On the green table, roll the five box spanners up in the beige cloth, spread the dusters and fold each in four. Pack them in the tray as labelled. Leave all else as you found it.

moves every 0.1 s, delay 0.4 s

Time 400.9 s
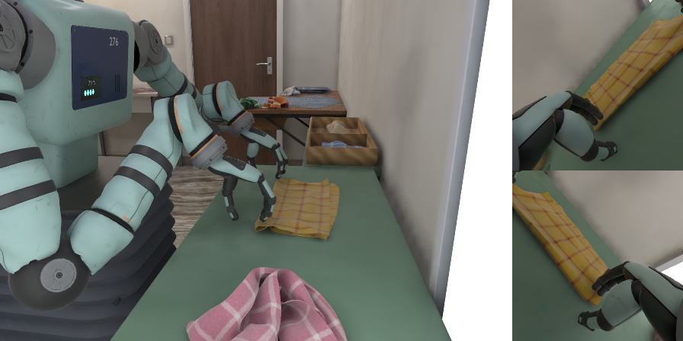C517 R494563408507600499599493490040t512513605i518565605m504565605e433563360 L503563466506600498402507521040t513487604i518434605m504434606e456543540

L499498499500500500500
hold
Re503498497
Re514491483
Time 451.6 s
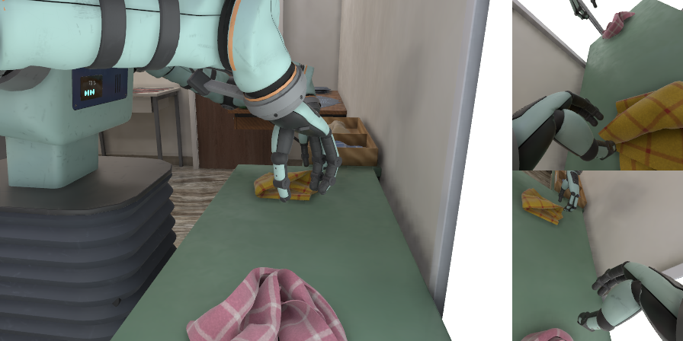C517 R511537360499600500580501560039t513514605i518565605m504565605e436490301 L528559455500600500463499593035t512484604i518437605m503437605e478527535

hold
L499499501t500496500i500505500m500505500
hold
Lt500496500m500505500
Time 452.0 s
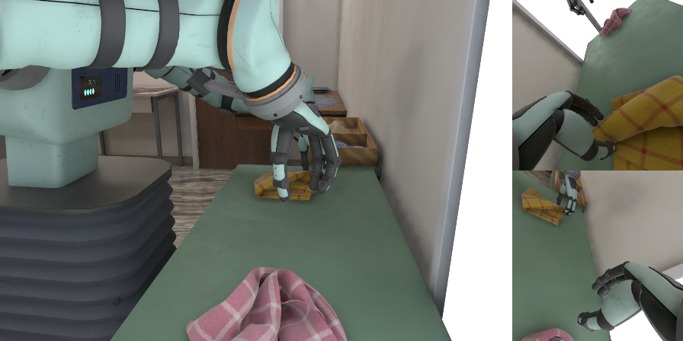C517 R511537360499600500580501560039t513514605i518565605m504565605e436490301 L527562455500600500463500593034t512484604i518437605m503437605e477529535

Lt500496500i500504500m500505500
Li500504500m500505500
Lt500497500i500504500m500505500
Lt500497500i500504500m500505500
Lt500496500i500504500m500505500
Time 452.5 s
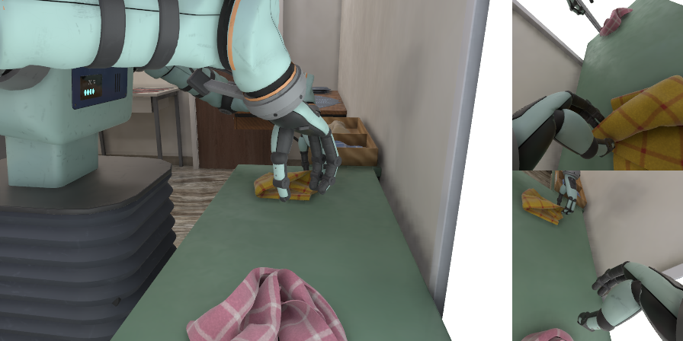C517 R511537360499600500580501560039t513514605i518565605m504565605e436490301 L527562455500600500463500593023t512479604i518443605m503444605e477529535

Li500505500m500505500
Lt500496500i500505500m500505500
Lt500496500i500505500m500505500
Lt500496500i500505500m500505500
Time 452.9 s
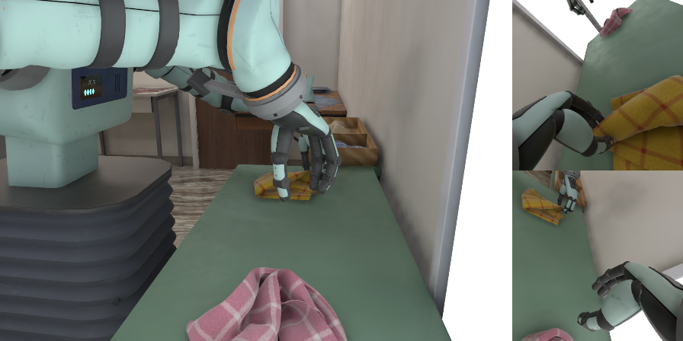C517 R511537360499600500580501560039t513514605i518565605m504565605e436490301 L527562455500600500463500593015t513476604i518447605m503449605e477529535

Lt500496500i500505500m500505500
Lt500496500i500505500m500506500
Lt500496500i500506499m500505500
Lt500495500i500506498
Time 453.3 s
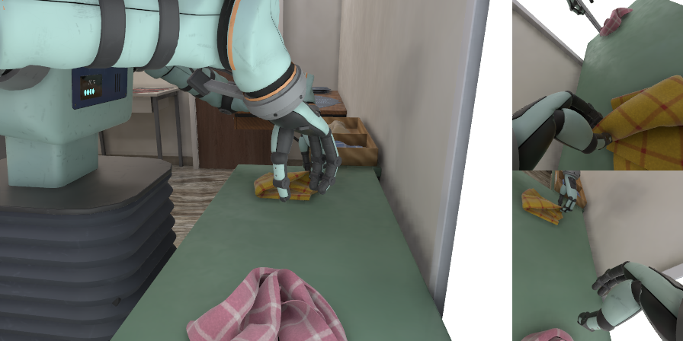C517 R511537360499600500580501560039t513514605i518565605m504565605e436490301 L527562455500600500463500593003t513471604i518454606m503456605e477529535

Lt500494500
Li500502499
Lt501492498i499504499m501504498
Lt501488495i499507497m501505497
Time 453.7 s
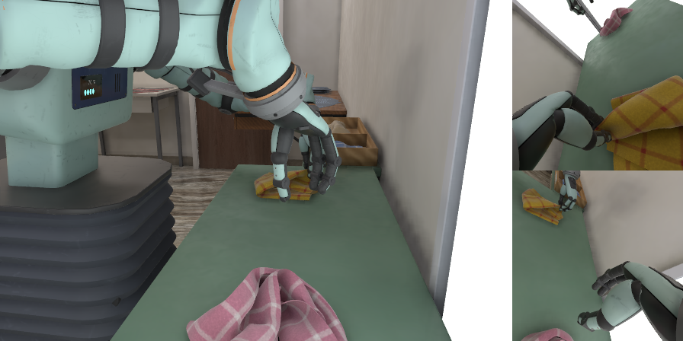C517 R511537360499600500580501560039t513514605i518565605m504565605e436490301 L527562455500600500463500593000t513470605i518459605m503460606e477529535

Lt501487495i499509497m501506497
hold
hold
L495496496499504500500
L491494492499508500500
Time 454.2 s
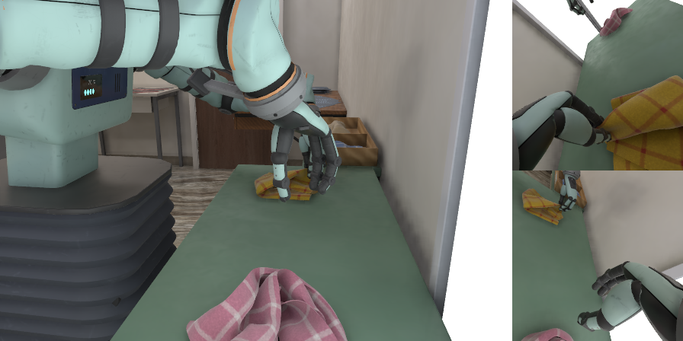C517 R511537360499600500580501560039t513514605i518565605m504565605e436490301 L527562455500600500463500593000t513469605i519459605m503460606e477529535

L490494490500510500500
L490494490500510500500
L489494491500510500500
L489494491500510500500
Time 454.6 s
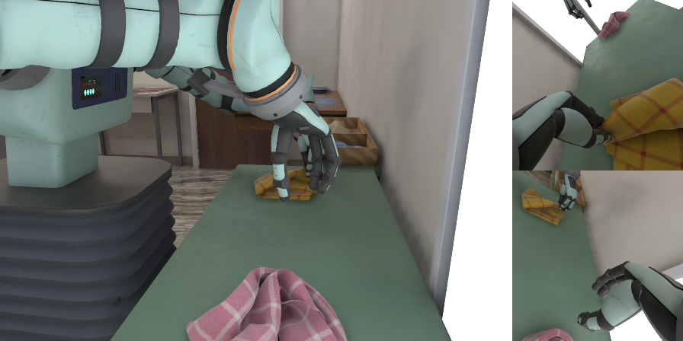C517 R511537360499600500580501560039t513514605i518565605m504565605e436490301 L525561453500600500470500595000t513469605i519460605m503461606e478529534

L490496491501510500500
L492499491502509500500
L492500491503509500500
L492500491503510500500
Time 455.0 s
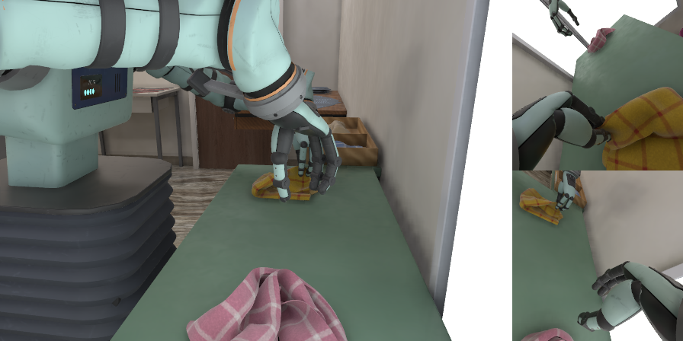C517 R511537360499600500580501560039t513514605i518565605m504565605e436490301 L521559449500600500483500599000t513469605i519460605m503461606e480528532

L491500491503510500500
L492500491503509500500
L498503494503507500500
L503505495504505500500
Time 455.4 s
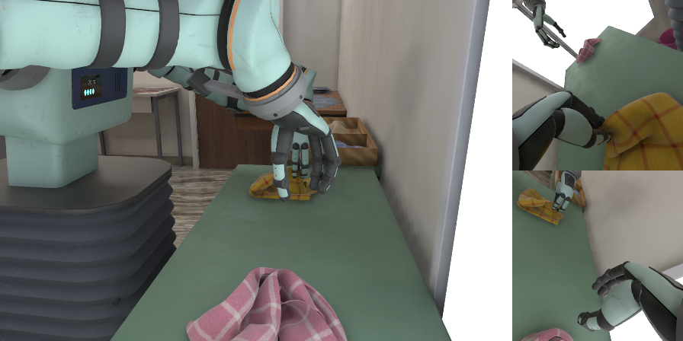C517 R511537360499600500580501560039t513514605i518565605m504565605e436490301 L518560444500600505500495600000t513469605i519460605m503461606e484527528

L505506496505504500500
L506506496504503499500
L505506496504504499500
L505505497504504499500
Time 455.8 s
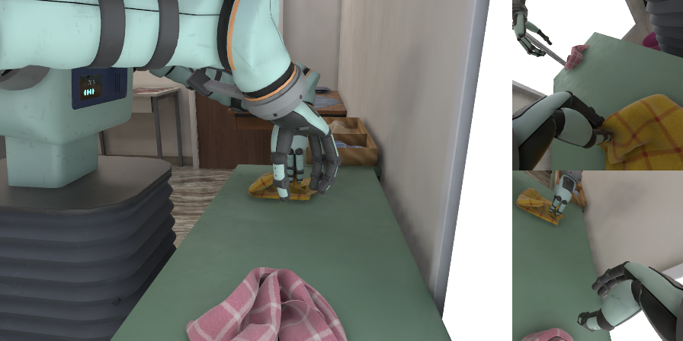C517 R511537360499600500580501560039t513514605i518565605m504565605e436490301 L517561442501600510510490599000t513469605i519460605m503461606e487526523

L503503499
hold
hold
hold
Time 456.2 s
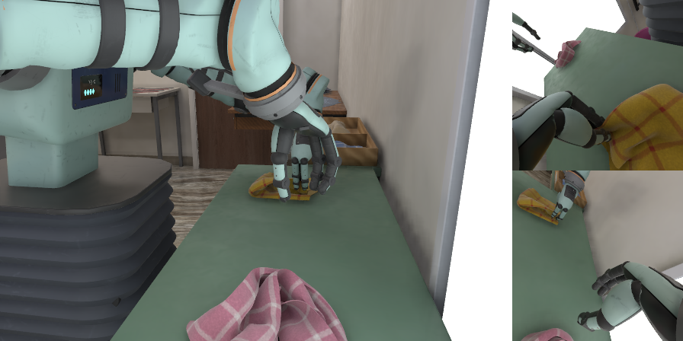C517 R511537360499600500580501560039t513514605i518565605m504565605e436490301 L520565440502599516515484597000t513469605i519460605m503461606e490526518

L499499500t501488496i498505498m501504498
L499499499499500500500t501491497i498502499m501501498
L499499498498500500500t500500499i499493501m500492499
L499499499498500500500t500497499i500497500m500496499
L499499499498500500500t500503499i500492499m500491499
L499500499497500501500t500501500m500496500
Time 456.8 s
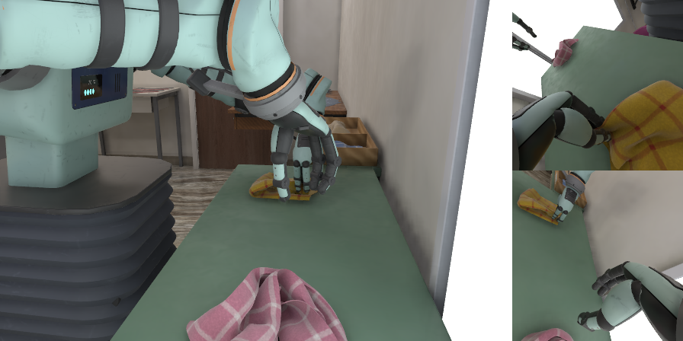C517 R511537360499600500580501560039t513514605i518565605m504565605e436490301 L520565439503599516515484597000t513469605i518459605m503460606e490526518

L498500499t500507500i500490499m500492500
L498499499498500500500t500504500i500496500m500497500
L499498498498500500500t500508500i500494501m500493500
L499498498498500500500t500504500i500498501m500496500
